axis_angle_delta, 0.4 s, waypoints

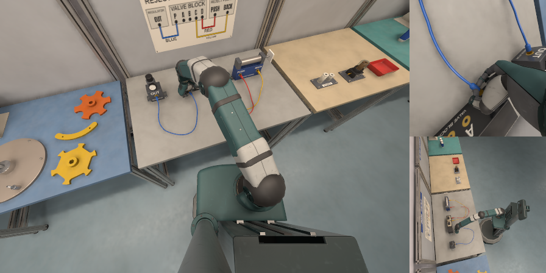R 680 269 895, 46 -44 -77, -26 76 -59, 3, tips 19 34 107, 19 57 108, 6 45 62. Base. Head 0 64. Camera 2 173 1628, 44 0 -90, 0 -100 0

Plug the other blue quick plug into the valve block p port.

position: 0.0 0.0 0.0; gripper: 0.0; thumb: 0.0 0.7 -0.4; index: 0.1 -0.8 -0.5; middle: 0.0 0.0 0.0
base: 0.0 0.0 0.0
